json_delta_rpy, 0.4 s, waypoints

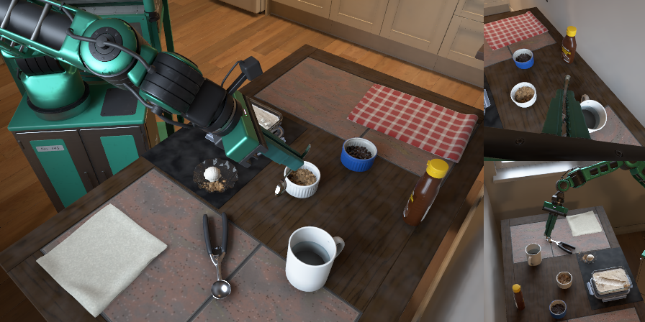R 793 548 1013, -10 71 -70, 99 12 -1, 7. Camera 1277 411 1506, -70 6 -71, 9 100 0

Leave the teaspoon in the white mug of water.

{"arm": {"position": {"x": 88.3, "y": 55.1, "z": -29.7}, "rotation": {"roll": -3.2, "pitch": -1.0, "yaw": -14.2}, "grip": 0.00}}
